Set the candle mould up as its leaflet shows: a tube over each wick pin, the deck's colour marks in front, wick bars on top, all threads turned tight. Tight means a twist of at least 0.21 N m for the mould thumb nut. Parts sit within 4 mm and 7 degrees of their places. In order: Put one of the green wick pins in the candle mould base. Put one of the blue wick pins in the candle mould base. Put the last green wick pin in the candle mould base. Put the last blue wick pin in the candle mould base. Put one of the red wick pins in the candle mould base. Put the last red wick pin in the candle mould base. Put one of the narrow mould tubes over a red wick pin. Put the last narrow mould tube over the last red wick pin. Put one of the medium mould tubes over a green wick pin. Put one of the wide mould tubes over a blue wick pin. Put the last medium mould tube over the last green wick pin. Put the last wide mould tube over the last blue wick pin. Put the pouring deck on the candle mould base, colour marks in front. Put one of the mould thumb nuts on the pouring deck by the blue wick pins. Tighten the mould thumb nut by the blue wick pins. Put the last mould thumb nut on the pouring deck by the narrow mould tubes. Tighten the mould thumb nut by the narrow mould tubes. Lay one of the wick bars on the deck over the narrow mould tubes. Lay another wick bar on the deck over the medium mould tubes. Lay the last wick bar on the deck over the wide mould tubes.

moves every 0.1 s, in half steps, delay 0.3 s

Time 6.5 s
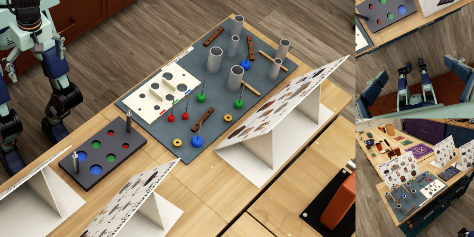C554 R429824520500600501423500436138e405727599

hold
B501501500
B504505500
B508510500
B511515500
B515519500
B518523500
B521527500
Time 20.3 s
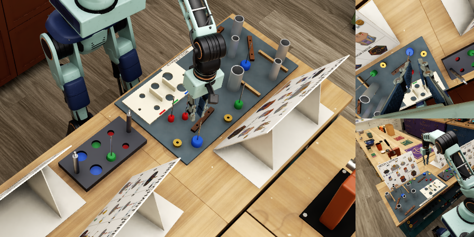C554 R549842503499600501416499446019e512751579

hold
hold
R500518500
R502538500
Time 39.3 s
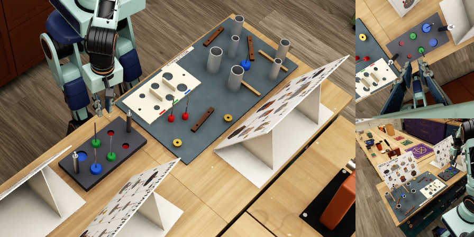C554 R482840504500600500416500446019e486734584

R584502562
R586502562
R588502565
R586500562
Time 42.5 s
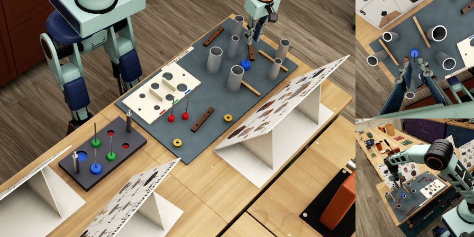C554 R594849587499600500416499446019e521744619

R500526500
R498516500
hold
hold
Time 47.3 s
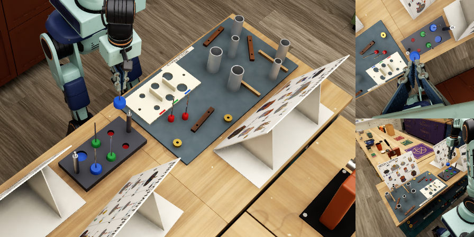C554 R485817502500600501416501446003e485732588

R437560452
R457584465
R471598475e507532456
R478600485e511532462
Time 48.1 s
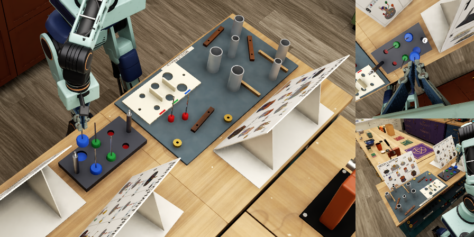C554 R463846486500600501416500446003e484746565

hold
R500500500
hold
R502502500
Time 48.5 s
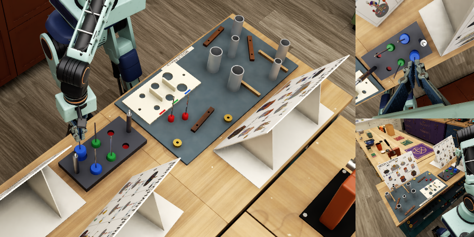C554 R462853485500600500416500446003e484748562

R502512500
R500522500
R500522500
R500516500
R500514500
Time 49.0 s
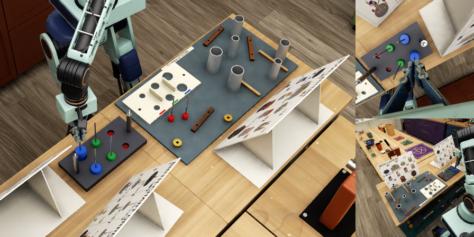C554 R462855485499600500416500446003e484749561

R500512500
R500508500
hold
hold
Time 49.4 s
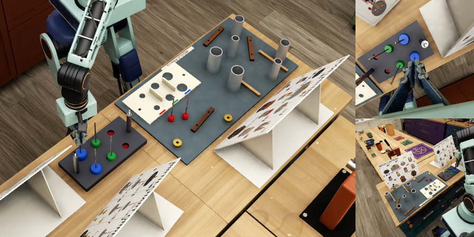C554 R462859485500600500416500446003e484750560

hold
R500500500500500500510
R500500500500500500508
hold
hold
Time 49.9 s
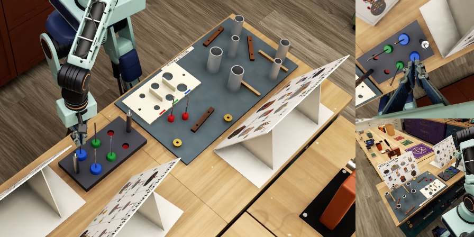C554 R462859485500600500416500446007e484750560

R500488500
R500466500
R502444502500500500505
R506426502
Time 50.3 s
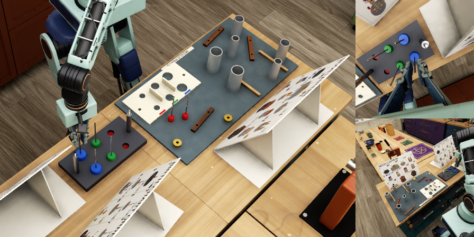C554 R462858485500600500416500446014e484750560

R520428511
R541442521
R561462534e525474543
R579478540e531476547
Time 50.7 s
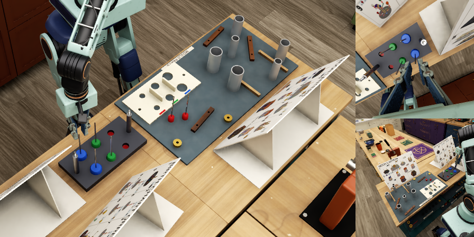C554 R464844486500600500416500446019e483745566

R589488547e529478549
R591494549
R593498549
R595500549
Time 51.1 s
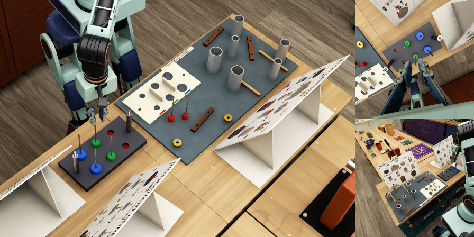C554 R479838494499600500416499446019e489739576

R593500549
R589500549
R593500551
R593500549
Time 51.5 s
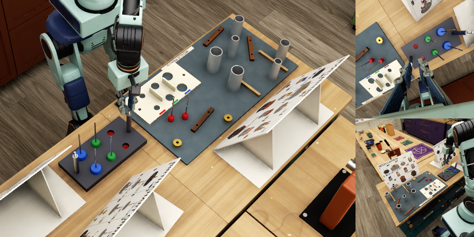C554 R499838505499600500416499446019e493736586

R593502549e527500531
R591504549
R589508547
R581514542
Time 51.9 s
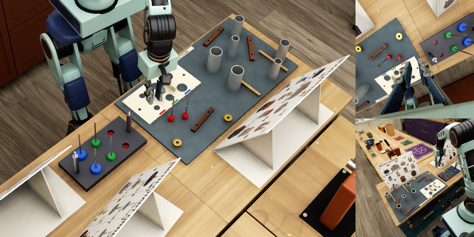C554 R519838516499600500416499446019e498735593

R569516538
R553514528
R532508517
R514504506
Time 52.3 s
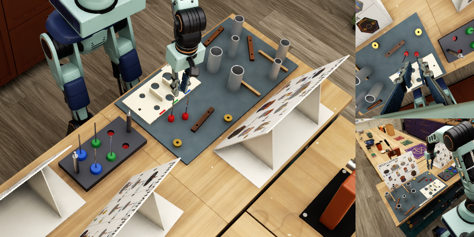C554 R537840525499600500416499446019e503736598

hold
hold
hold
R500518504
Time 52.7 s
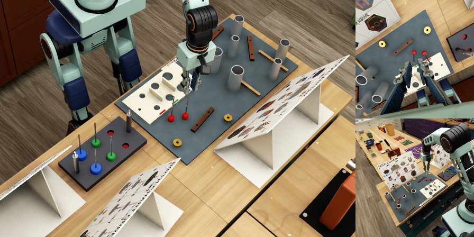C554 R541842527499600500416499446019e505737598

R502540506502500498500
R502556504
R500562502
R500554500
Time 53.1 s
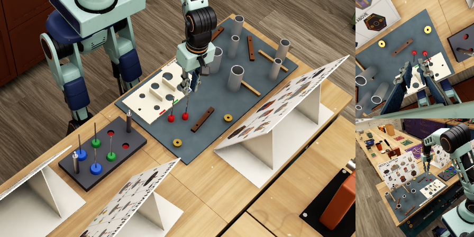C554 R541846528500600501416500446019e506738597

R500540500e520516495
R500526500e514510498
R500516502
hold
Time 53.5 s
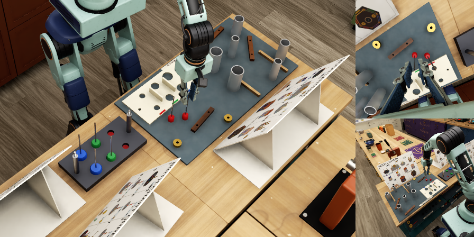C554 R541857528500600501416500446019e510741595

hold
R500500500500500500481
hold
hold
hold
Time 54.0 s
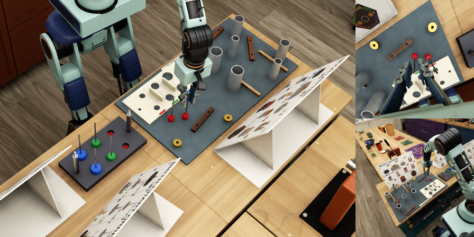C554 R541859528500600501416500446019e511742594

hold
hold
R500496500
R500478500
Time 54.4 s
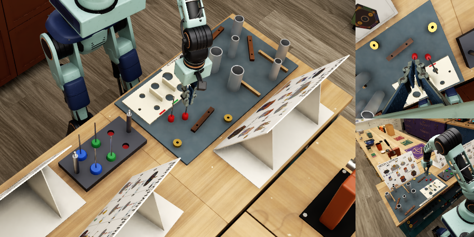C554 R541859528500600501416500446003e511742594

R500458500
R500450500
R500456500
R500476500
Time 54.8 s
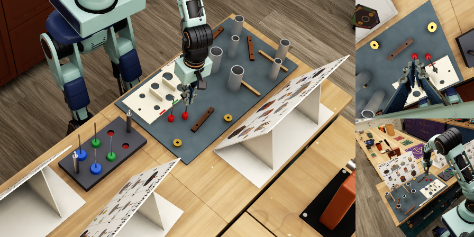C554 R541856528500600501416500446003e509740596

hold
hold
R496478496
R490450494
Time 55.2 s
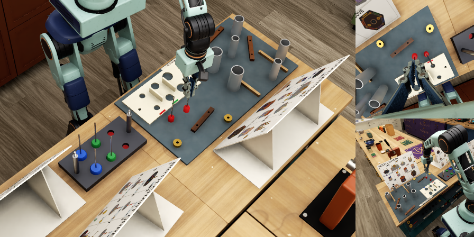C554 R541849528500600501416501446003e507738597

R484424490
R480412487
R475408481
R465414475
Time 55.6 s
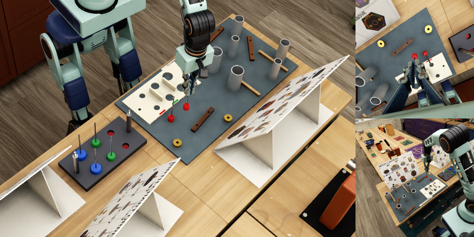C554 R540841527500600501416501446003e503735598

R451446467500500502500
R439478458
R431518452e499508476
R429546450e505514470
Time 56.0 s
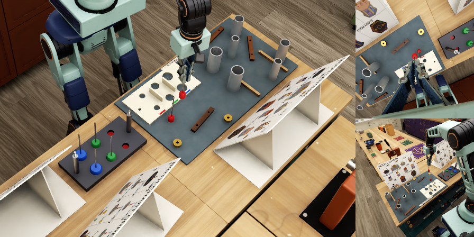C554 R533823523500600501416501446003e497732599

R431564452e505516462
R433568452498500500500e503518460
R433570454e503520456
R435568456e501522454
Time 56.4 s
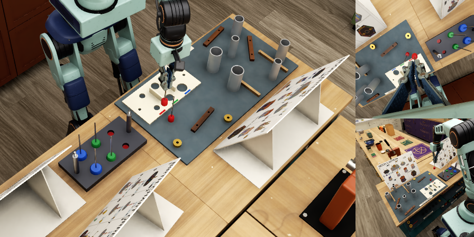C554 R518828512500600501416500446003e497735591

R437564458e499524454
R441560460
R455546469
R469532479
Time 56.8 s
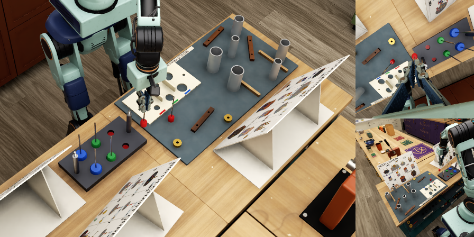C554 R504843502500600501416500446003e497740581

R482518489
R496504496
hold
hold
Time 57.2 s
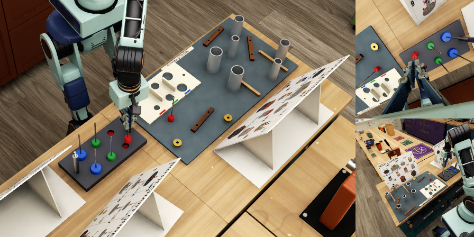C554 R495852496500600501416500446003e496744574

R500512502
R498524502498500500500
R498526500
R500518500
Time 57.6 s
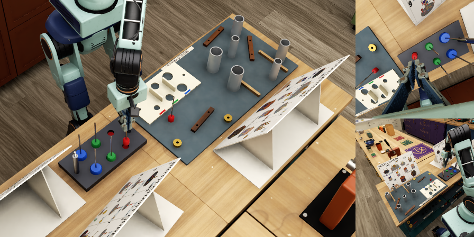C554 R495853496500600500416500446003e496744574

R500514500
R500514500
hold
hold
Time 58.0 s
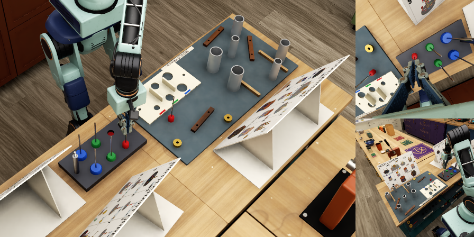C554 R495858496500600500416500446003e497745573

hold
R500500500500500500510
R500500500500500500508
hold
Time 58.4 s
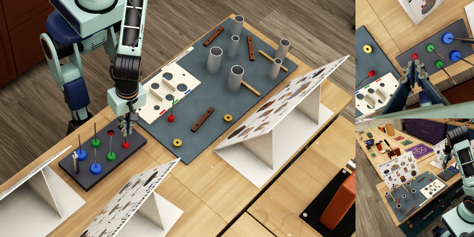C554 R495859496500600500416500446003e497746572

hold
R500488500
R500468500
R502444502500500500505
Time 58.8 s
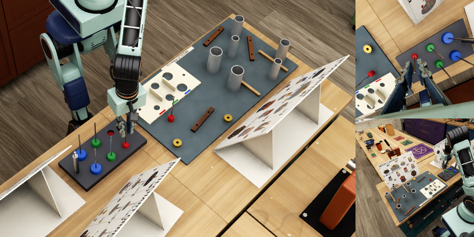C554 R495859496500600500416500446014e497746572

R506426504
R518428515
R535446529
R553470544e513482542
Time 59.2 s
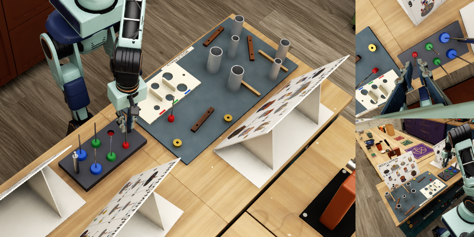C554 R495848497500600499416499446019e495742577

R568488556
R578498564502500500500
R580500566
R578502562502500500500
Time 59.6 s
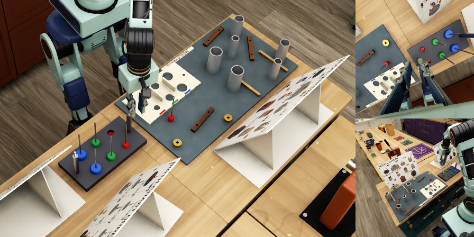C554 R506840506500600499416500446019e496737586

R572506560
R561506550502500500500
R545506537
R529506525
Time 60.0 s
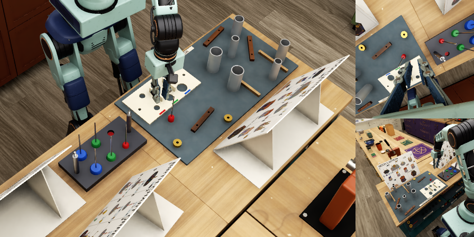C554 R523841520499600500416499446019e499734595

hold
R502500502
hold
hold
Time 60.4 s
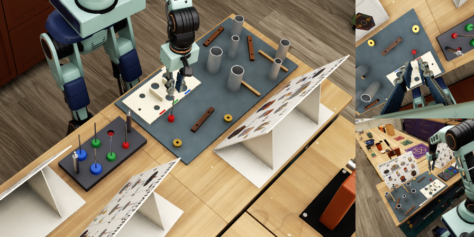C554 R530842525499600500416500446019e500734598

R500520500
R502542500
R502556500e524518487
R500560500e526520485
